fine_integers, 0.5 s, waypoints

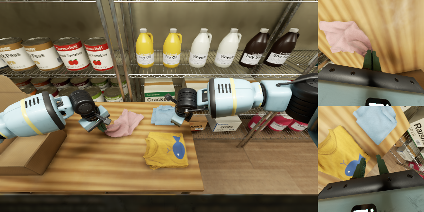R 503 -98 956, 35 0 -94, 80 -52 30, 32. L 467 279 933, 14 -1 -99, -76 64 -11, 2. Base. Head 0 44. Camera 105 0 1439, 72 0 -69, 0 -100 0
50323,-9777,95558,25588,14375,4646,3219,46677,27875,93258,-12794,27254,-999,186,0,0,0,14,7676

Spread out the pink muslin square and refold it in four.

49522,-8978,95558,22799,17883,4145,3219,43176,28871,92258,-8168,29461,-648,533,6,-61,-1,14,7666
